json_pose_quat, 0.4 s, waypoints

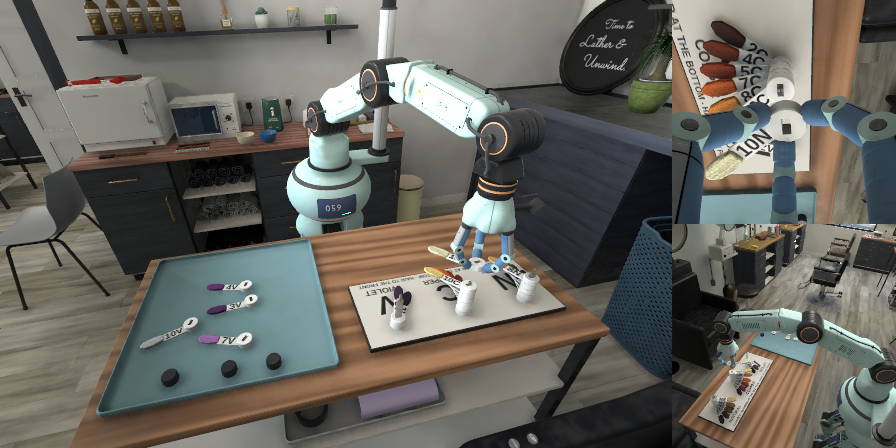R 660 161 159, 0 -1 -100, 83 -55 1, 24, tips 0 -19 145, 19 11 145, -16 10 146. Base. Camera 1086 -205 567, -83 16 -53, 21 98 -3
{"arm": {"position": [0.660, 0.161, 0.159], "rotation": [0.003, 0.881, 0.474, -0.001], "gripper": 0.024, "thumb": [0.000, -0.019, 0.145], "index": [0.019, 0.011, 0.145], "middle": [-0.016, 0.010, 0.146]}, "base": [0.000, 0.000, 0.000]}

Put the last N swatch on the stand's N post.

{"arm": {"rotation": [0.004, 0.880, 0.475, -0.001], "gripper": 0.009, "thumb": [0.000, 0.001, 0.135], "index": [-0.008, -0.004, 0.128], "middle": [0.011, -0.006, 0.127]}, "base": [0.002, 0.066, 0.001]}
